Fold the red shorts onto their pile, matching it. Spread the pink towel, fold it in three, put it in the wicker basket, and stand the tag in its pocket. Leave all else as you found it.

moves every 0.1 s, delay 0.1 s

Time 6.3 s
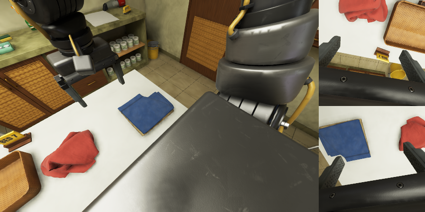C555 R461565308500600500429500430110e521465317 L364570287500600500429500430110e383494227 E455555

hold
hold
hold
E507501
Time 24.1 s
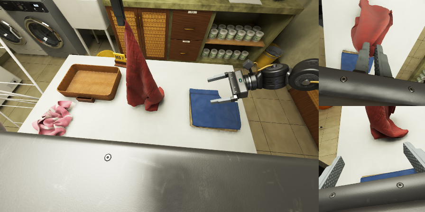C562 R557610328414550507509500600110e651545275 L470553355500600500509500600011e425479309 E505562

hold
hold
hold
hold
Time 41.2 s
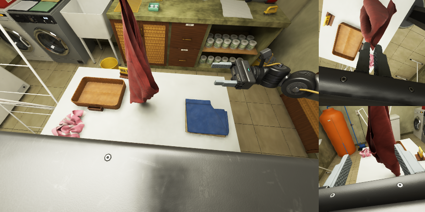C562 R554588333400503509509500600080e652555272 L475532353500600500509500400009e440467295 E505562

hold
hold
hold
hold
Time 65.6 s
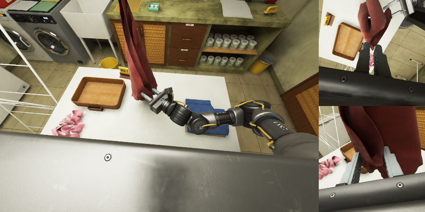C562 R483622337428517567568500573040e597610299 L475532353500600500509500400009e440467295 E505562

hold
hold
R500500499500500500490
hold
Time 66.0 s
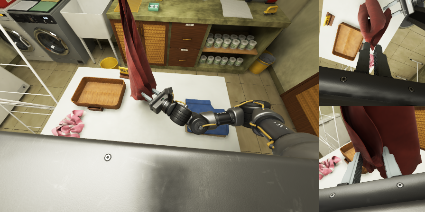C562 R483622337428517567568500573030e597610299 L475532353500600500509500400009e440467295 E505562

R500500499500500500497
hold
R500499500500500500490
hold
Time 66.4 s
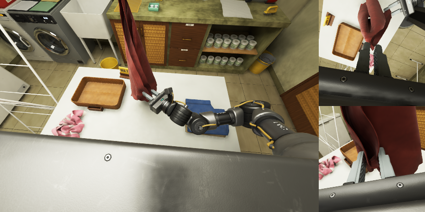C562 R483622337428518567568500573017e597610299 L475532353500600500509500400009e440467295 E505562

hold
R500500500500500500497
hold
hold
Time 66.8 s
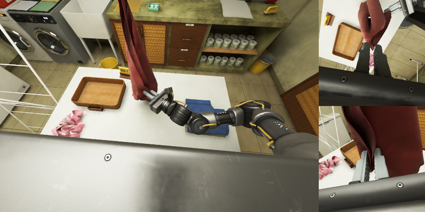C562 R483622337428518567568500573011e597610299 L475532353500600500509500400009e440467295 E505562

R500500499500500500495
R500500499500500500495
hold
hold
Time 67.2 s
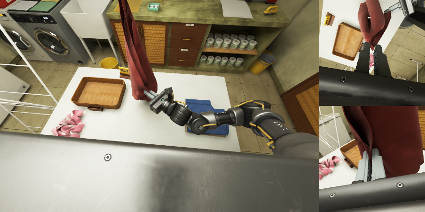C562 R483622337428518567568500573004e597610299 L475532353500600500509500400009e440467295 E505562

hold
hold
hold
hold
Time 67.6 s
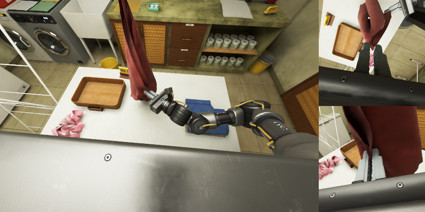C562 R483622337428518567568500573004e597610299 L475532353500600500509500400009e440467295 E505562

hold
hold
hold
hold
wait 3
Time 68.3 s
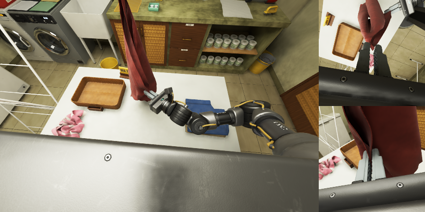C562 R483622337428518567568500573004e597610299 L475532353500600500509500400009e440467295 E505562

hold
hold
hold
hold
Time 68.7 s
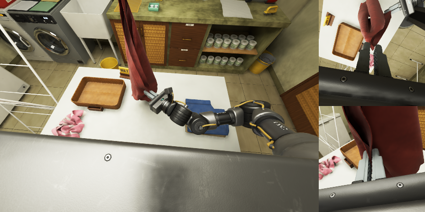C562 R483622337428518567568500573004e597610299 L475532353500600500509500400009e440467295 E505562

hold
hold
hold
hold
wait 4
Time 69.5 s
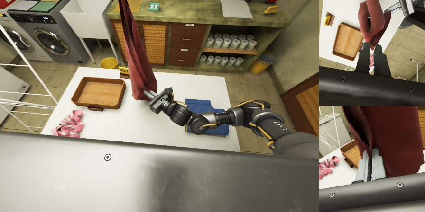C562 R483622337428518567568500573004e597610299 L475532353500600500509500400009e440467295 E505562

hold
hold
hold
hold
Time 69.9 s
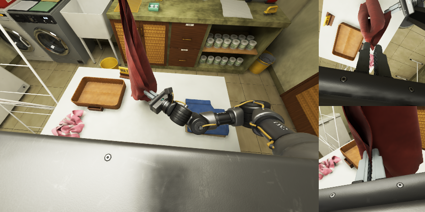C562 R483622337428518567568500573004e597610299 L475532353500600500509500400009e440467295 E505562

hold
hold
hold
hold
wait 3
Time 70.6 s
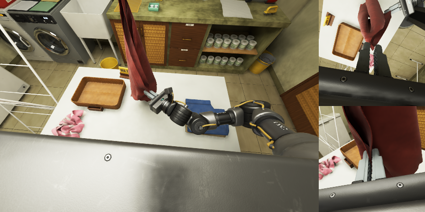C562 R483622337428518567568500573004e597610299 L475532353500600500509500400009e440467295 E505562

hold
hold
hold
hold
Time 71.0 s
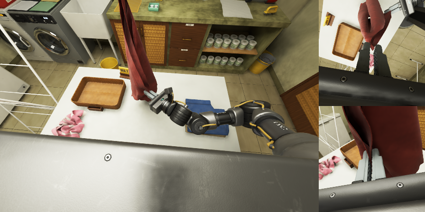C562 R483622337428518567568500573004e597610299 L475532353500600500509500400009e440467295 E505562

hold
hold
hold
hold
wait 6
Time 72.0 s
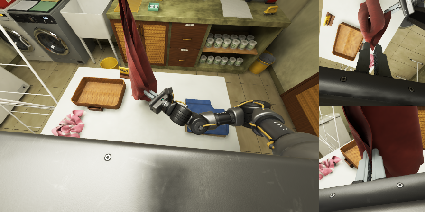C562 R483622337428518567568500573004e597610299 L475532353500600500509500400009e440467295 E505562

hold
hold
hold
hold
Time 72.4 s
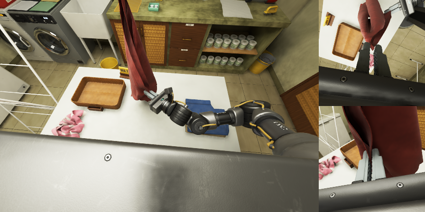C562 R483622337428518567568500573004e597610299 L475532353500600500509500400009e440467295 E505562

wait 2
R504496501499498498500 L497501500501493500500
R508493502498497495500 L495504500500486500500
R511492503498496494500 L493505500500482500500
R511495501497496493500 L493506501500482500500
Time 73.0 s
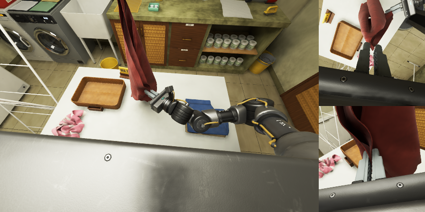C562 R485620337427520566567499574004e599606302 L474533353500600500518500402009e438468296 E505562

R513497501497496493500 L493506501500482500500
R513496500497496493500e515466514 L493506501500482500500
R514497500497497494500e515465514 L493505500500482500500
R514496500497497494500e514464513 L493505500500482500500
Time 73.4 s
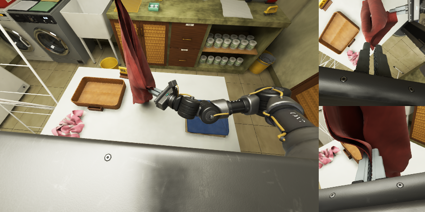C562 R489619337426528561563497577004e606595306 L472535353500600500538500408009e435470298 E505562

R514496501497496493500 L493505500500482500500e492503503
R515495501497496493500 L493505501500482500500e491502503
R515495501497496493500 L493505501500482500500
R515495500497496493500 L494506500500482500500
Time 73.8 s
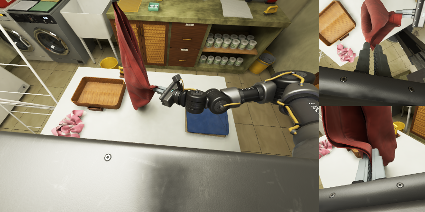C562 R495617338426538556559494581004e611580311 L469538354500600500562500422009e431471300 E505562

R515493501497496494500 L494506500500482500500e492502502
R516493501497496494500 L493506500500482500500e494500500
R517492501497497493500 L493505501500482500500e493501500
R517491501497497493500 L493505500500482500500
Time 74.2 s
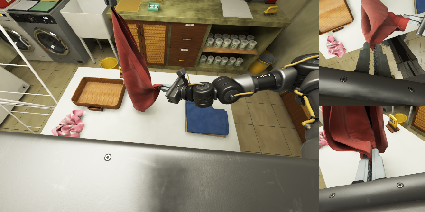C562 R501615338427546551554493584004e615566313 L466541354500600500580500440009e428472301 E505562

R516490502497496493500 L493505500500482500500
R516490502497496493500 L493505501501482501500
R515489502497496493500 L493505501500483500500e494502502
R516487502497497494500 L493506501500482500500e494501499
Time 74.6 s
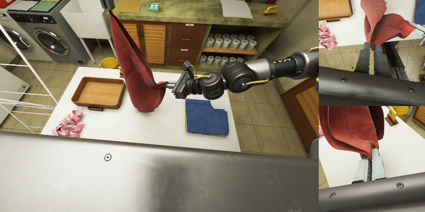C562 R508611339430555545549491587004e618551313 L464543354500600500592500461009e424474303 E505562

R516486502497497494500 L493506500500482500500e493501500
R515486502497496493500 L493505500500482500500e493503502
R514485502497496493500 L493505500500482500500
R513485503497496493500 L493506501500482500500
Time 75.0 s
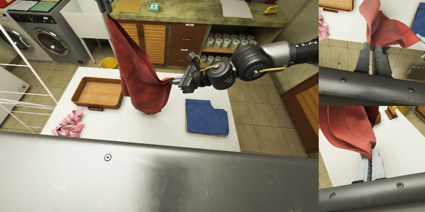C562 R514606340433562540544491589004e620538311 L461545355500600500599500485009e422474303 E505562

R513484504497496494500 L493506501500482500500
R513484504497496494500 L494505501500482500500e494502501
R512483503498497493500 L493505501500482501500e496499498
R511482503498497493500 L494505500500482501500e495500499
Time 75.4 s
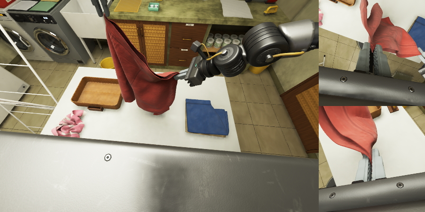C562 R519600341436569534539491592004e621527308 L458548355500600499600500509009e418476305 E505562

R510482503497496493500 L493505500501482500500e493503502
R509482504497496494500 L493506500500482500500e491505503
R507482504497496494500 L492506501500482500500e492506503
R507482505497496493500 L493506501500482500500e492506504
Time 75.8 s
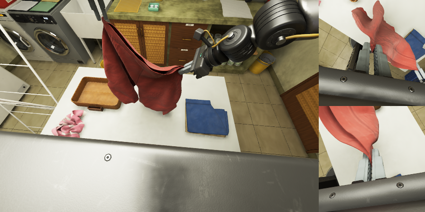C562 R523593343441576528533491594004e620518306 L456550356500600500594500533009e416477305 E505562

R507482504497496493500 L493506501500482500500e492506503
R506481504497497494500 L494505500500482500500e493505503
R505482504497497494500 L493505500500482500500e495502500
R504482504498496494500 L493505500500483500500e496499498
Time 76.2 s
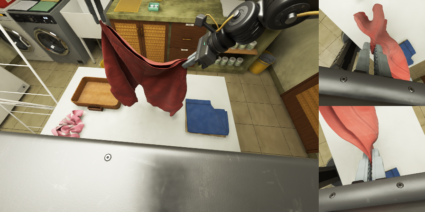C562 R526586344447582522528492596004e617510304 L453553356500600500583500556009e413479306 E505562

R503483504498496493500 L493506501500483500500e496500499
R502483504497496493500 L493506501500482500500
R501484504497497493500 L493506501500482500500
R501484504497497494500 L493506501500482500500
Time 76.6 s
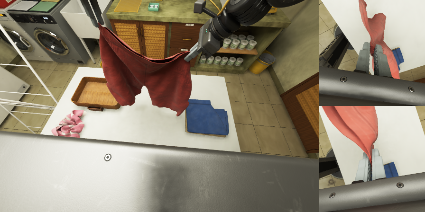C562 R527580346454587516522493597004e612502303 L450555357500600500567500574009e411480306 E505562

R501485504497496494500 L493506501500482500500
R501485504497496494500 L494506500500482500500
R501486504498496493500 L494505500500482500500
R501486504498497493500 L493505500500482501500
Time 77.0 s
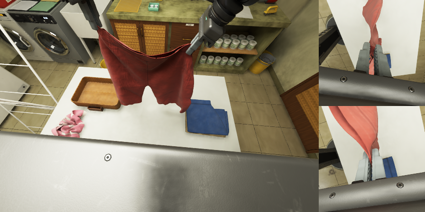C562 R528574348461591511517496598004e605497303 L448558357500600500547500588009e408483308 E505562

R501487504497497493500 L493506500500482501500
R500487503497496494500 L493506501500483500500e494504501
R503488503497496494500 L493506501500482500500e495501498
R505488503498497494500 L493505501500483500500e497498496
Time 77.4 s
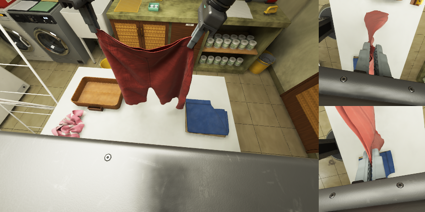C562 R528569350469595505512498599004e597491303 L445560358500600500524500597009e405485309 E505562

R505492501499498496500 L496503500500489500500e499497497
hold
hold
hold
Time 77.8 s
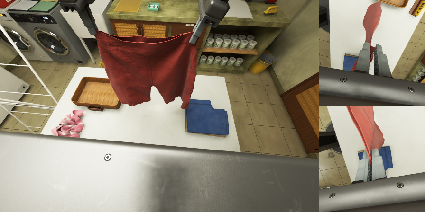C562 R529566350474597503509500600004e593488302 L443562358500600500508500600009e405484308 E505562

hold
hold
hold
R500499500
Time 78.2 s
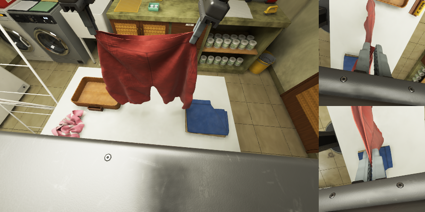C562 R529566350474597503509500600004e593488302 L443562358500600500508500600009e404484308 E505562

R500499500
hold
hold
hold
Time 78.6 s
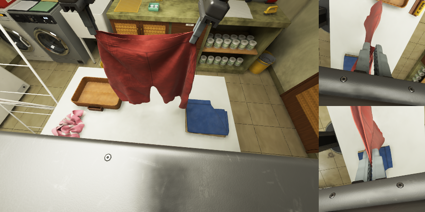C562 R529566351474597503509500600004e593488302 L443562358500600500508500600009e404484308 E505562

hold
L500499499
hold
hold
